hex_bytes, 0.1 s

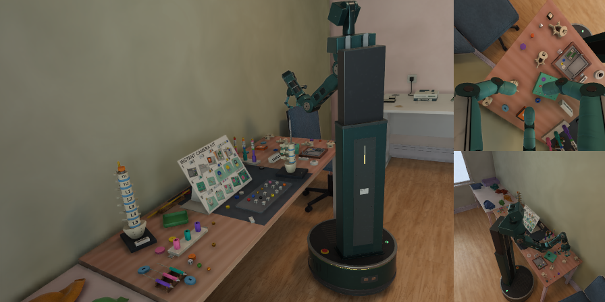R 423 570 2358, 14 99 -4, -37 1 -93, 47, tips 0 -32 136, 28 16 137, -28 16 137. Base. Camera 841, -4 33 94, 99 12 0

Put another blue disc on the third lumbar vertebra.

800800800800800800AE38008008008008008008008008009278068A4
